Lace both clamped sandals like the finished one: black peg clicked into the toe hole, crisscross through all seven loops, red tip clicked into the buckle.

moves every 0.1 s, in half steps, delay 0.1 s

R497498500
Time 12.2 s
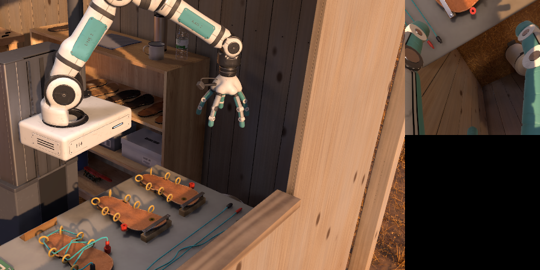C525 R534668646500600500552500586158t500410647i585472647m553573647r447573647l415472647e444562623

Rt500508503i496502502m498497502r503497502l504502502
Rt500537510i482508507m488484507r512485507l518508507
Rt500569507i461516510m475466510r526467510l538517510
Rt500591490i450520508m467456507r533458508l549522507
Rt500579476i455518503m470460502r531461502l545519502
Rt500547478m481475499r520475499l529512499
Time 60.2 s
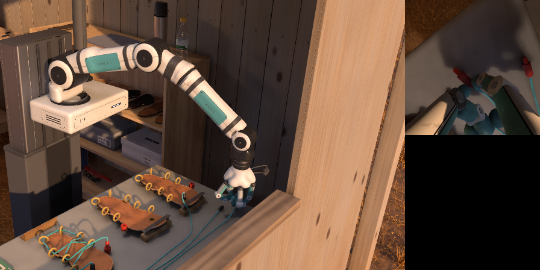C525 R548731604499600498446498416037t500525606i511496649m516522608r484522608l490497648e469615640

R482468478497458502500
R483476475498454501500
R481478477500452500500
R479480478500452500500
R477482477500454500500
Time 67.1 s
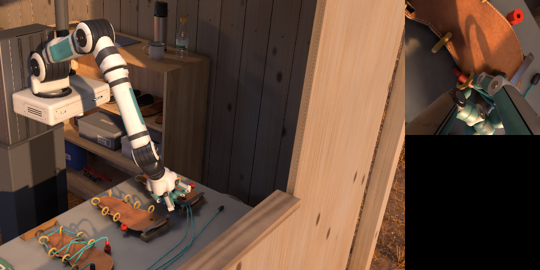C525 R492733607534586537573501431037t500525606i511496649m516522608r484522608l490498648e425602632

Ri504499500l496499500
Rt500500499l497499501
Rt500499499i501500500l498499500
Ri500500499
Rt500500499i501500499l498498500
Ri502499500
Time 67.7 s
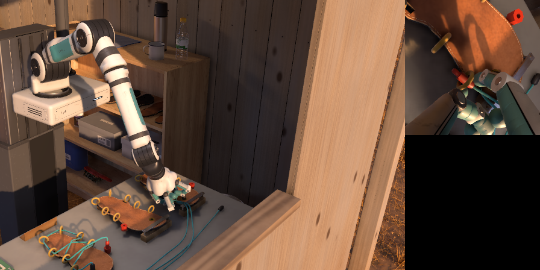C525 R493733607534586537573502431037t500525606i516495648m516522608r484522608l484495648e425602632

Rt500500501i501500499l499499500
Ri500500499l500500499
Rt500500502
Rt500500502
R497496500500498497500
R494486495503488493500t500500499
R489476491504478492500
R479480498504484488500
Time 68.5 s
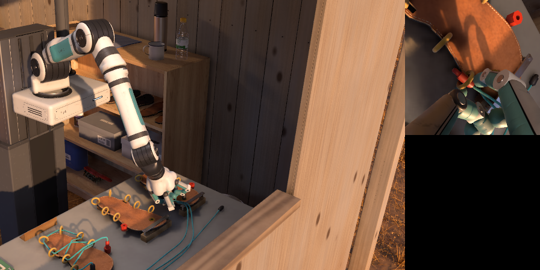C525 R492732607534585540576500435037t500525608i515495647m516522608r484522608l485496647e424602630

R472490510500494483500t500500499
R470500516497498482500
R475510520497498485500t500500501
R491518519499498491500
R503522515499500496500t500500502
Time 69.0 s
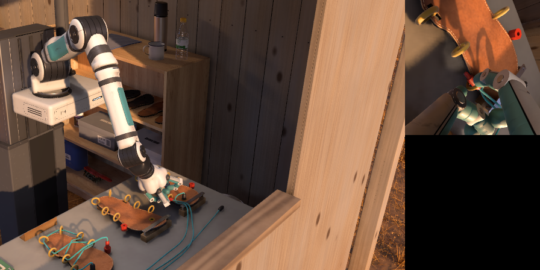C525 R486731610542580542580489440037t500525607i515495647m516522608r484521608l485496647e421599630

R506518513t500500502
R504510509
R501504504t500499499
Rt500499499
hold
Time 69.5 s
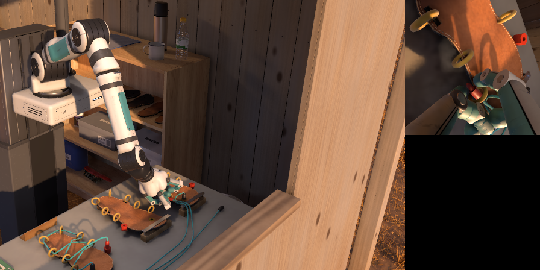C525 R488735612543580542579488440037t500525607i515495647m516522608r484521608l485496647e422601629

Rt500500499
Ri496501500l504501500
Rt500500501
hold
Rt500500502i496501500l504501500
Rt500500502l504501500
Ri497501500l504501499
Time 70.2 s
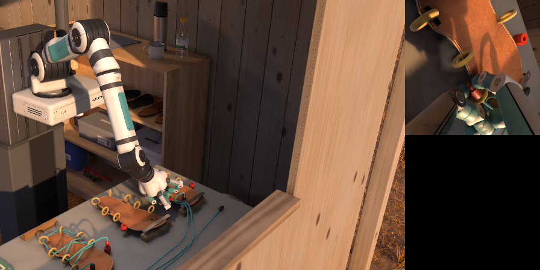C525 R488735612543580542579488440037t500525608i512496647m516522608r484521608l488497647e422601629

Rt500500498i497501499l505501498
Rt500499499i496501499l506501497
Ri496501499l507501497
Rt500500499i495501499l507501496
Ri493501497l508501496
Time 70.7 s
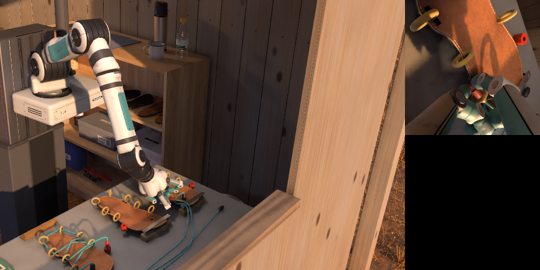C525 R488735612543580542579488440036t500525607i511497649m516522608r484521608l491497647e422601629

Rt500501500i492501496
hold
R498498501500500503500
R498496501502504513500
R498496504502510523500
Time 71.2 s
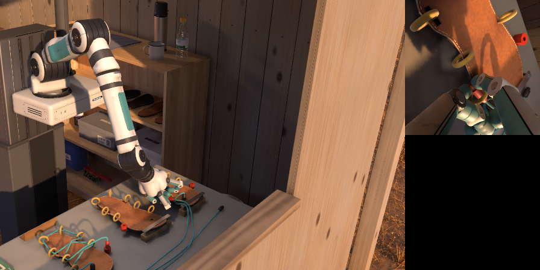C525 R488735612542581542579490440037t500526607i511497649m516522608r484522608l492498647e423601630

R498494504503512529500
R498494504505510531500
R498494504505508531500
R500496503505510531500
R499494506502514530500
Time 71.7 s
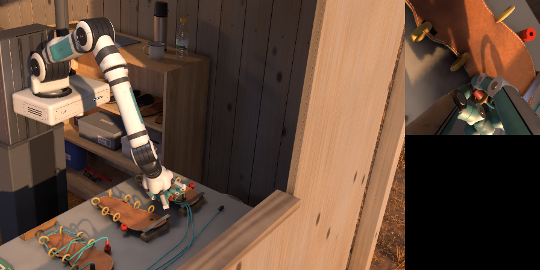C525 R487734612523588542573513433037t500526607i510497649m516522608r484521608l492498647e426601633

R499492508500516527500
R499490508498518526500
R499492508498518526500
R499492508499518523500
R501492509498520521500
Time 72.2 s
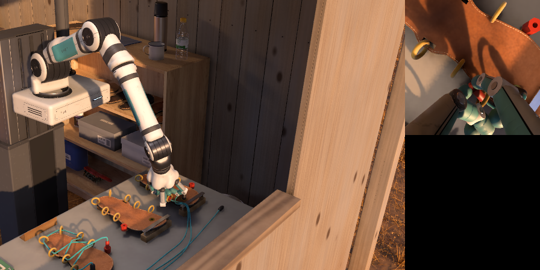C525 R487733614507592539556529423037t500526607i510497649m516522608r484522608l492498647e430601637

R500492507499520520500
R502494506498520518500
R501496509497522517500
R505496511495522513500
R505496511495522513500
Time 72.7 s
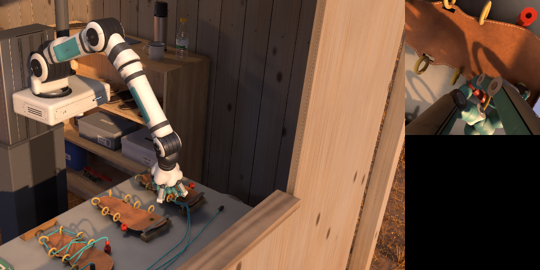C525 R487732616498593537534535413037t500526607i510497649m516522608r484521608l492498647e432601639

R504498509495522513500
R503498508497526510500
R505496507499528506500
R502496506501528504500
R502498506501528504500
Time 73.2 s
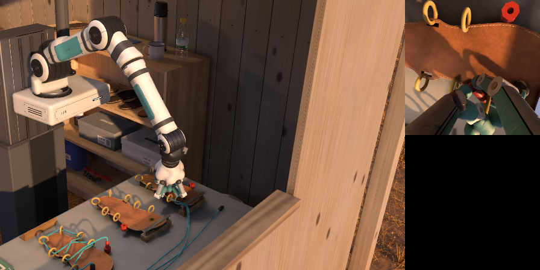C525 R489731618498594535510535407037t500526607i510497649m516522608r484522608l492498647e432600641

R503498505500528503500
R505496507500528503500
R508496514497528502500
R511498522491528501500
R513500525491530501500
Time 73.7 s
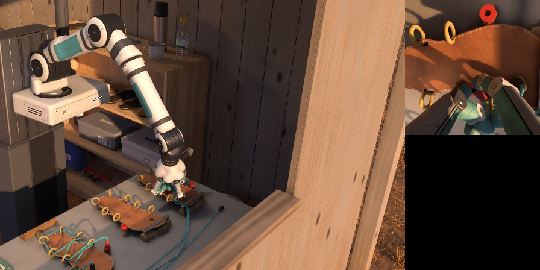C525 R491731621504594533484533407037t500526607i510497649m516522608r484521608l492498647e432597643

R514500527491530501500
R514500524491530501500
R512500524492528503500
R505504511494518502500
R498508501
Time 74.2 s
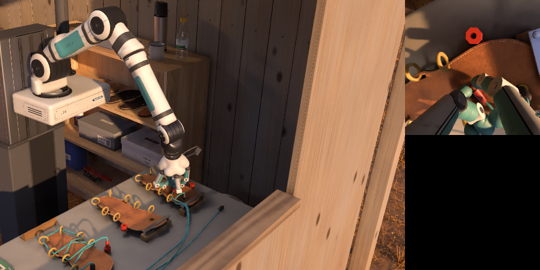C525 R495732627509597524461526412037t500526607i510497649m516522608r484522608l492498647e432594648

R497506495
hold
Rt500499501l501500499
hold
Rt500499502i503499500l497498500
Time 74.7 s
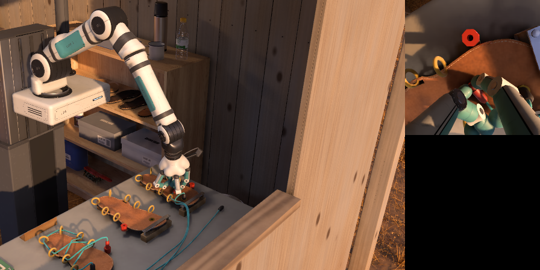C525 R495733627510597523459525412037t500525607i510497648m516522608r484521608l491498647e433595648

Rl497498500
Rt500500499l497497500
Ri503499501l497498500
Rt500500498i503499500l496499500
Rt500500499l498500500
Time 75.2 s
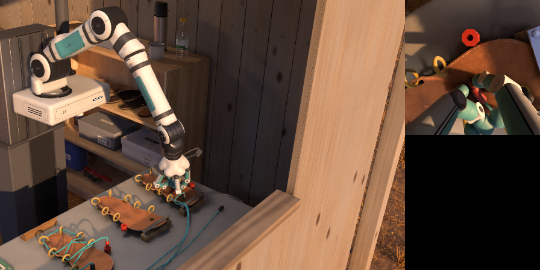C525 R495733627510597523459525412037t500525607i513496648m516522608r484522608l487495647e433595648

hold
Rt500500501i501500499
Rt500500502i501500499
Rt500500502l500500499
Rt500500502
hold
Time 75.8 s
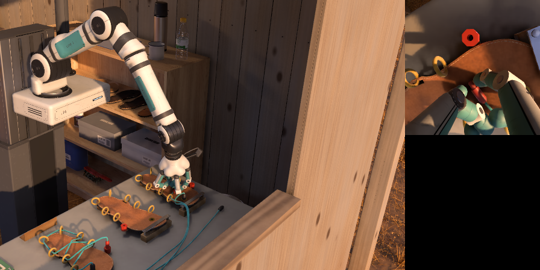C525 R495733627510597523459525412037t500525608i515495647m516522608r484522608l485495646e433595648

Rt500500499l499500500
R497498500498500501500
R493496490489498505500
R489494481477496509500
R488494476469496512500
R489494478471496511500t500500501
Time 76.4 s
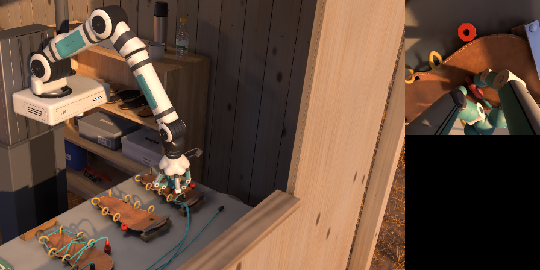C525 R494733624506599515459516410037t500525607i516495647m516522608r484522608l485495646e433594650

R492500486481496508500
R497504495t500500502
R497504500
R497500500
Rt500499499
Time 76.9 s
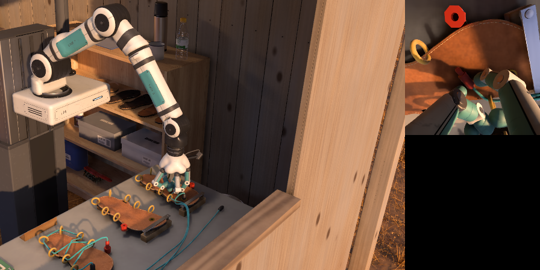C525 R493733621500600501461501408037t500526608i516495647m516522608r484522608l485495646e434593653

hold
Ri496501500l504501500
Rt500500499
hold
Rt500500501i496501500l504501500
hold
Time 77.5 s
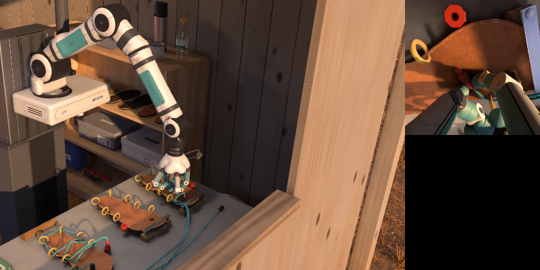C525 R493733621500600501461501408037t500525606i513496648m516522608r484521608l488496647e434593653

Rt500500502i496501500l504501500
Rt500500502
Ri495501499
Rt500500499i493501497l504501499
Ri492501496l505501498
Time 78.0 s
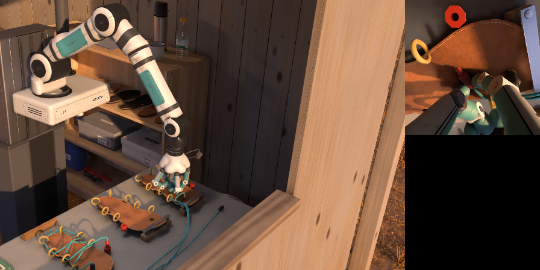C525 R493733621500600501461501408037t500525608i511497649m516522608r484522608l489497648e434593653

Ri492501496l506501498
Rt500500499i492501496l508501496
hold
hold
R497500500
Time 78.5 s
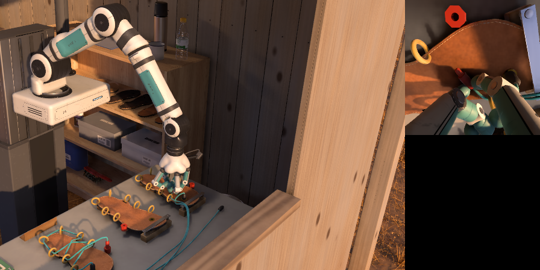C525 R493733621500600501461501408037t500525606i510497648m516522608r484521608l489497649e434593653

R497498500
R497494500
R497490500
hold
R497494500
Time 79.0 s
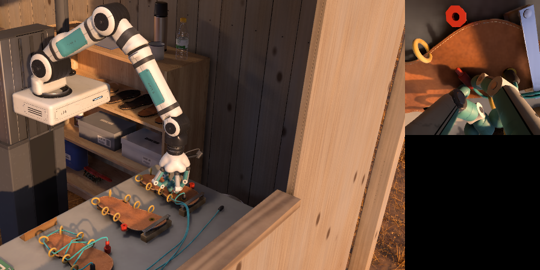C525 R493732621500600501461501408037t500525606i510497648m516522608r484522608l489497649e434592653

hold
hold
R505498504498480501500
R512498511496458505500
R516498516495450506500
R516496516495450506500
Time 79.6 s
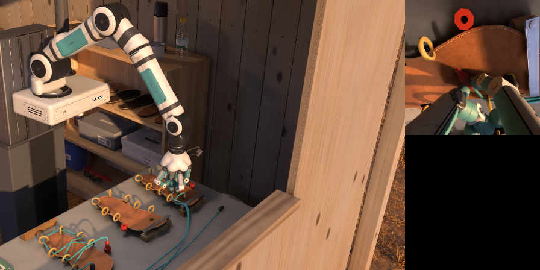C525 R494731622498600499475499403037t500525606i510497648m516522608r484522608l489497649e435593654

R514496517493450505500
R514498520493450505500
R513498522492450503500
R513498522492450503500
R512496524491450501500
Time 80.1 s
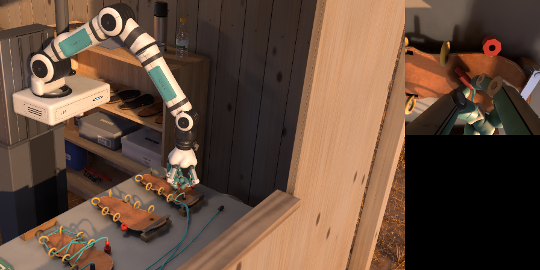C525 R499731627495599490526492404037t500525606i510497648m516522608r484522608l489497649e438594660

R512498524491454501500
R506498515494472502500
R501498504498490501500
hold
hold
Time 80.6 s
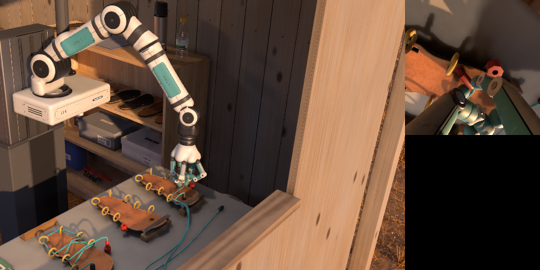C525 R502731631497599484551488415037t500525606i510497648m516522608r484522608l489497649e439593663

hold
hold
R499498506496494505500
R499498513494488509500
R499500516492484510500
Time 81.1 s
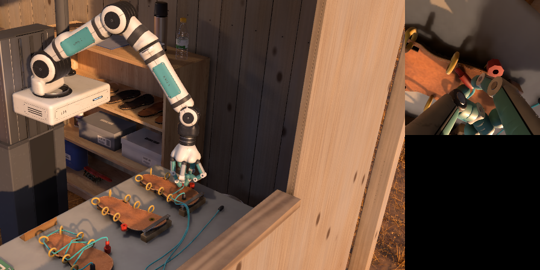C525 R502731632495598483554488416037t500525606i510497648m516522608r484522608l489497649e440594665

R496500515492484513500
R496500512493484515500
R501502512493484517500
R501502509494482519500
R500504510494482519500
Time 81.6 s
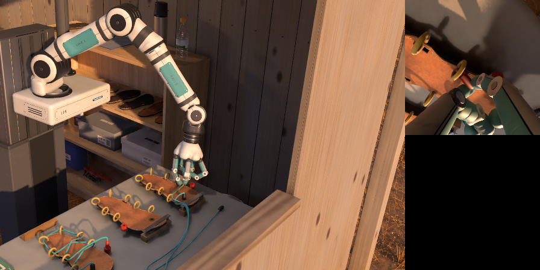C525 R502732635485596475567491426037t500525606i510497648m516522608r484522608l489497649e444598669

R498502511491482519500
R496502512491482519500
R492504516487482519500
R487506516483482517500
R489502512487488509500
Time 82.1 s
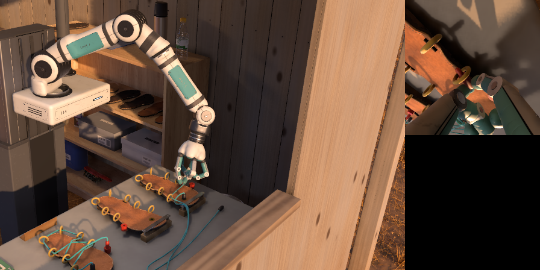C525 R501733638474589463579498439037t500525606i510497648m516522608r484522608l489497649e448603675

hold
hold
hold
hold
Rt500500502i503499500l497499500
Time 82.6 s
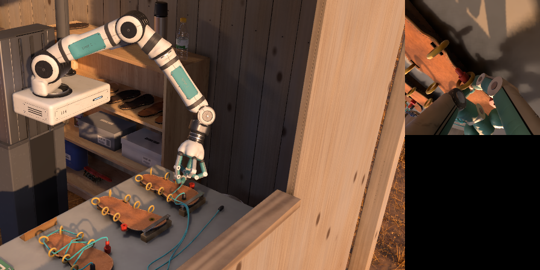C525 R500733639473587458582497442037t500525606i510497648m516522608r484522608l489497649e449603676

Rt500500503
Ri504499500l496499500
Rt500500499l497499501
Rt500499499i500500501l499500501
Ri499500500l501500500
Rt500500499
hold
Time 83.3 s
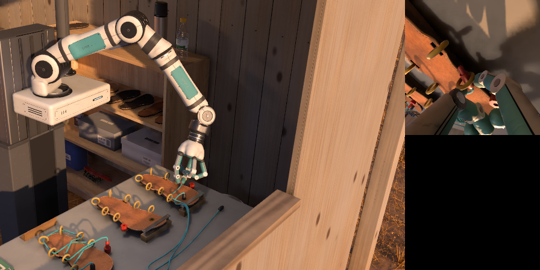C525 R500733639473587458581497442037t500525607i513497648m516522608r484521608l486497649e449603676

Rt500500501i499500500
Rl501500500
Rt500500502
Rt500500502
hold
R499498498t500500499
Rt500499499
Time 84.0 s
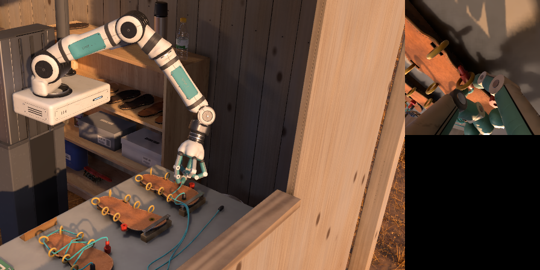C525 R500733639473587458581497442037t500525608i512497649m516522608r484522608l486497649e449603676

R499500498i501500500l500500499
Rt500500499i503499500l498499500
Rl497498500
Ri503499500l498499500
Rt500500501i502499500
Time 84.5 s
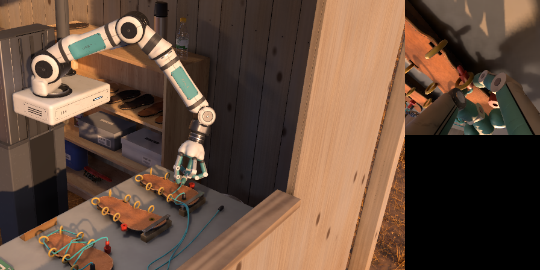C525 R500733639473587458581497442037t500525607i515496648m516522608r484521608l484495649e449603675

Rt500500502i503499500l499499499
Rt500500502i502499500
Rt500500502i501499499l500499499
Rt500500499i499500499l501500499
Rt500499499i499500499
hold
Rt500500499
hold
Rt500500501
hold
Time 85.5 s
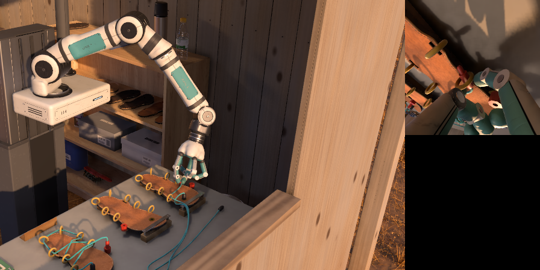C525 R500733639473587458581497442037t500525607i516495647m516522608r484521608l485495647e449603675

Rt500500502
Rt500500502
hold
R498492501500502503500t500500498
R502480506497504507500t500500499
R500476514493506507500t500500499
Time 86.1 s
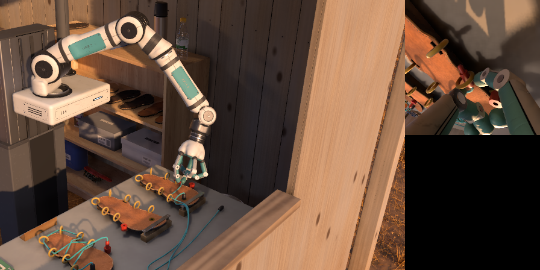C525 R501732640471586458581499441037t500525607i516495647m516522608r484522608l485495647e449604676

R489482522486504500500t500500499
R478492525480504492500t500500499
R474502523479512488500t500500501
R479512515485518489500
R483520500t500500502
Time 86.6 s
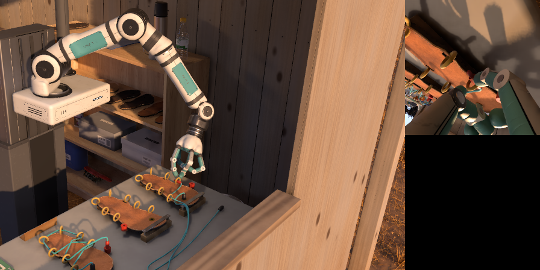C525 R497731645471580448574485435037t500526607i516495647m516522608r484521608l485495647e449602682

R488522489499504498500t500500502
R489516488
R493510493t500499499
Rt500499499
hold
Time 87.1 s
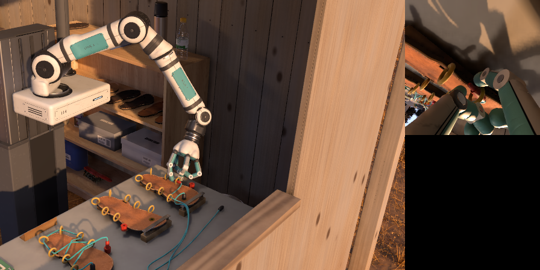C525 R495735643470580448573484434037t500525607i516495647m516522608r484521608l485495647e450605681

Rt500500499
hold
Rt500500501i496501500l504501500
hold
Rt500500502
Rt500500502i497501500l503501500
Ri497501500l503501500
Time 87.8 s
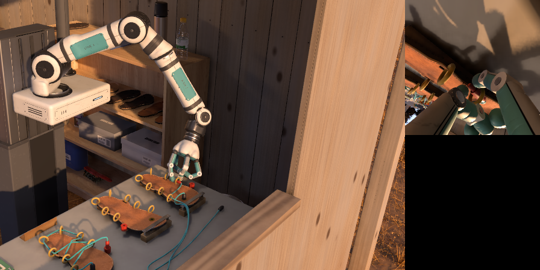C525 R495735643470580448573484434037t500525608i512496647m516522608r484522608l488496647e450604681

Rt500500499i497501500l503501500
Ri496501499l503501499
Ri495502498l504502499
R497498500t500500499i495502498
Ri495502498
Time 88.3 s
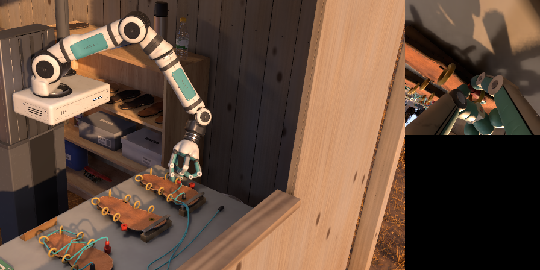C525 R495735643470580448573484434037t500525607i510497647m516522608r484521608l490497648e450604681

Rt500500501i494501497l505501498
Ri493501497l507500497
Rt500500502i492500496l509500496
R497498500503498500500i492499496l509499496
R494496499514496502500
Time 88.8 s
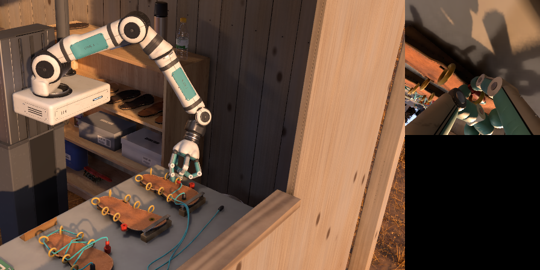C525 R495735643470580448573485434037t500526608i509498647m516522608r484522608l490498648e450604681

R494494499523494506500
R493492497528494505500
R494492499528494505500
R494492499526494506500
R494494499528498505500
